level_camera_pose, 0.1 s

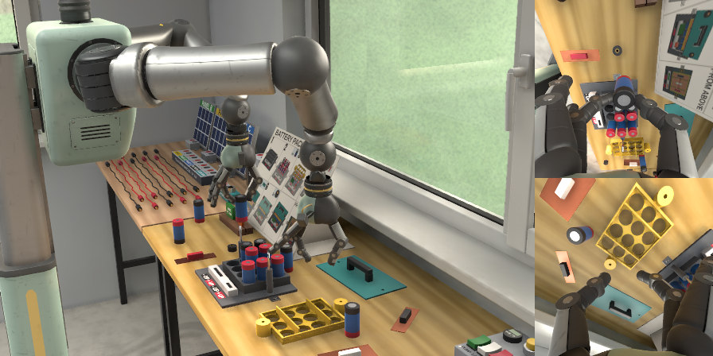R 88 608 1371, -1 100 0, -92 -1 39, 37, tips 0 -29 145, 23 103 129, 0 26 147, -23 102 130. L -96 578 1719, 0 100 0, 97 0 23, 26, tips 0 23 145, 23 -78 145, 0 -21 146, -23 -77 145. Base. Camera 754, -1 29 96, 100 4 0
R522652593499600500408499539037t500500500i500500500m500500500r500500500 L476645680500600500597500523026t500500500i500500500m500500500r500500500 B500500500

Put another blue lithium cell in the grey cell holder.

R531652580500600500408500539037 L483641667500600500598500520012t500490497m500516495
